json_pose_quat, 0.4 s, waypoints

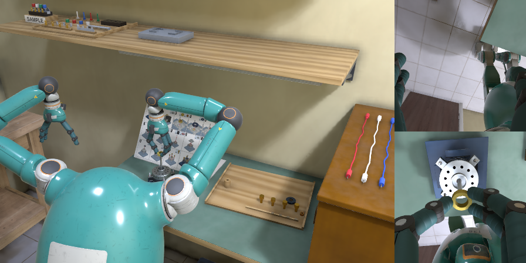R 385 -65 1055, 0 -3 -100, -29 -96 3, 17, tips 0 -18 145, 12 17 146, -12 17 146. L 320 341 1095, 0 0 -100, 0 -100 0, 126, tips 0 75 145, 12 -74 147, -12 -74 147. Camera -834 -500 1815, 86 20 -46, 22 -98 0
{"right": {"position": [0.385, -0.065, 1.055], "rotation": [0.017, 0.989, -0.146, 0.003], "gripper": 0.017, "thumb": [0.000, -0.018, 0.145], "index": [0.012, 0.017, 0.146], "middle": [-0.012, 0.017, 0.146]}, "left": {"position": [0.320, 0.341, 1.095], "rotation": [0.000, -1.000, 0.000, 0.000], "gripper": 0.126, "thumb": [0.000, 0.075, 0.145], "index": [0.012, -0.074, 0.147], "middle": [-0.012, -0.074, 0.147]}}

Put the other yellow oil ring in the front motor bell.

{"right": {"position": [0.387, -0.064, 1.033], "gripper": 0.003, "thumb": [0.000, -0.010, 0.143], "index": [0.012, 0.011, 0.144], "middle": [-0.012, 0.011, 0.144]}, "left": {"position": [0.320, 0.342, 1.095]}}
